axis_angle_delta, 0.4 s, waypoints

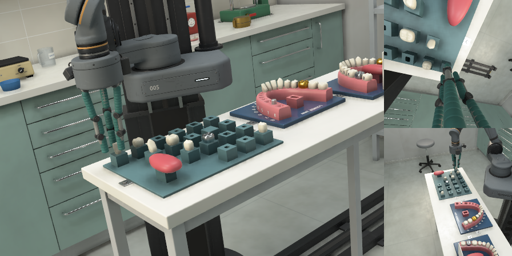R 408 -144 26, -2 -1 -100, 100 -1 -2, 26. Base. Camera 1458 -62 390, -94 9 -32, 14 98 -14

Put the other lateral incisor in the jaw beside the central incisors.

position: 0.0 0.0 -0.9; rotation: 0.02 -1.00 0.01 0.2
base: 0.0 0.0 0.0
